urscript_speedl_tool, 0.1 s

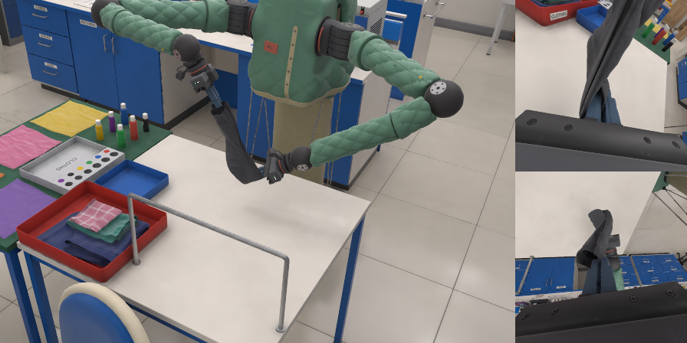R -98 852 1670, 49 86 -11, 22 0 98, 3. L 20 1136 1664, -85 50 19, 12 -16 98, 4. Base. Camera 1242, 2 56 83, 100 -4 0

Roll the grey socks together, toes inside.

speedl(in_tool([0.000, 0.000, 0.000, 0.00, 0.00, 0.00]), a=5) # right
rq_move(255) # right
speedl(in_tool([0.002, 0.003, -0.001, 0.00, 0.00, 0.00]), a=5) # left
rq_move(255) # left
set_base([0.000, 0.000, 0.00])
